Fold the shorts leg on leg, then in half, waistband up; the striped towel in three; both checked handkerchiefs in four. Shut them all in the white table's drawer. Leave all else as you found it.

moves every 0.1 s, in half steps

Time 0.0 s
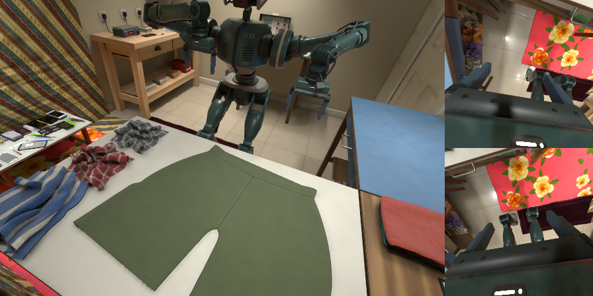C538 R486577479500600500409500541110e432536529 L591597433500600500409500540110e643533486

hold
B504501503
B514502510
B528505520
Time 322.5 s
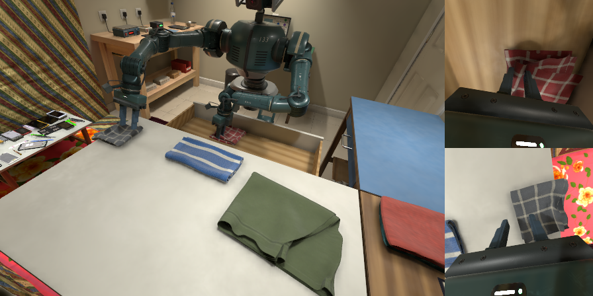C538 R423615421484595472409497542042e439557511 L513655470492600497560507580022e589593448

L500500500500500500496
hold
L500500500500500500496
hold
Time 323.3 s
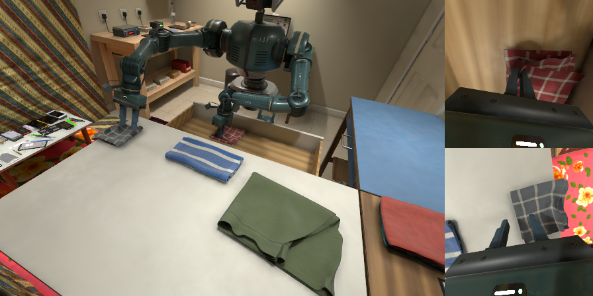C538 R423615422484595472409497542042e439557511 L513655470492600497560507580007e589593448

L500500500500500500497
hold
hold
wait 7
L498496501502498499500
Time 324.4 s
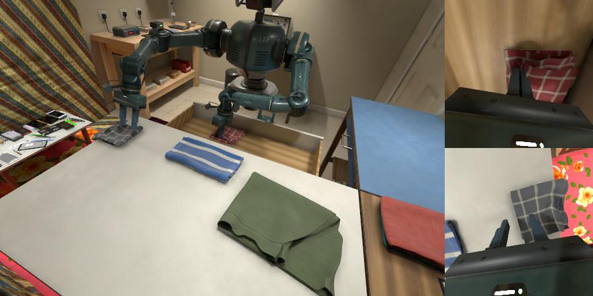C538 R423615422484595472409497542042e439557511 L513655470492600497560507580002e589593448

L497492499504498499500
L494488496507496496500
L492484494508494493500
L490482495510490492500
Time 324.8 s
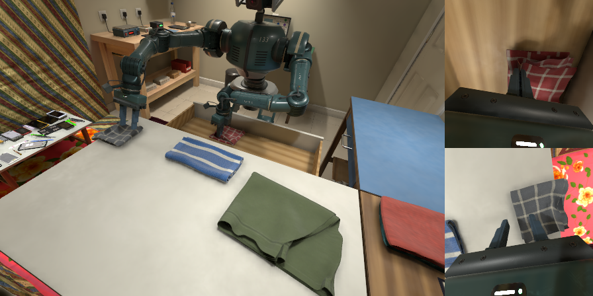C538 R423615421484595472409497542042e439557511 L512653470495600501558502582002e587592448

L488482496512490492500
L484488495513488494500
L482494496515488493500
L479502494515486493500
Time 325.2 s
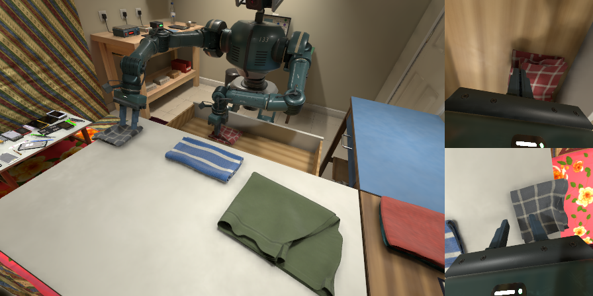C538 R423615422484595472409497542042e439557511 L509650469499599510551491586002e583592448

L475506496515484493500
L478510497515484493500
L483512499513486494500
L490512501509490495500
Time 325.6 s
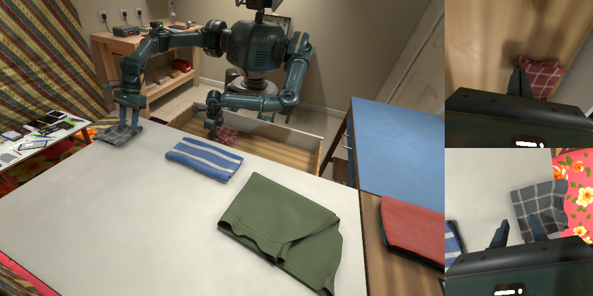C538 R423615422484595472409497542042e439557511 L505652468503598520542481589002e578593451

L496512501508494497500
L498510501
L500508500502500499500
hold
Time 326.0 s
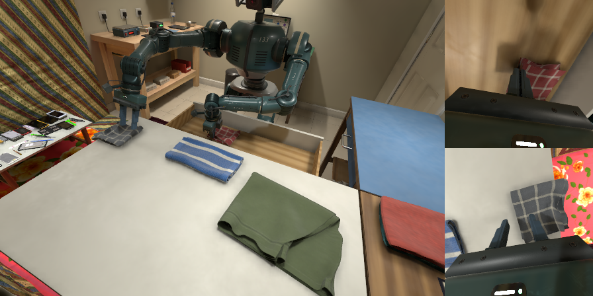C538 R423615421484595472409497542042e439557511 L504654469504597524538476589002e577594452

L500502500
hold
hold
L499500498498500501506
L499500498496500501511
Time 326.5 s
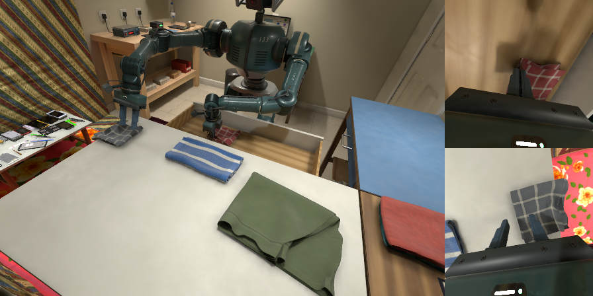C538 R423615422484595472409497542042e439557511 L504654469504597524538476589002e577594452

L499500498496500501500
L500498500496500501507
L500498500496498501500
L499498498494498502506
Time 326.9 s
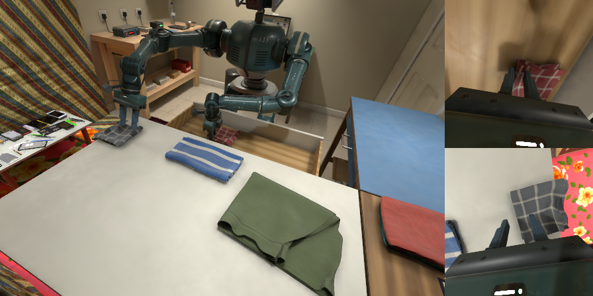C538 R423615422484595472409497542042e439557511 L504654468503598521538479590020e577594452

L499496498494500502500
L499494498494500502503
L501490497492500503500
L501482497492500503500
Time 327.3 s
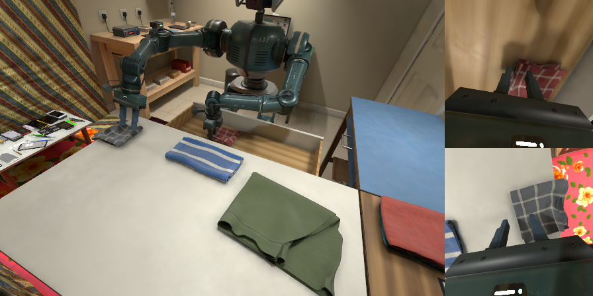C538 R423615422484595472409497542042e439557511 L504653468501599517538484591029e578593451

L504472499491500503500
L505464496491500503505
L505460496493500504500
L505462496493500504500
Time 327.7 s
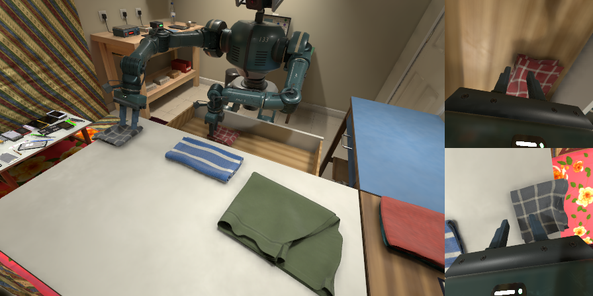C538 R423615422484595472409497542042e439557511 L505647467499599511538490592034e580590449

L506464494
L509464489496500501506e513476487
L515452482495500504500e521470482
L523438473494500506504
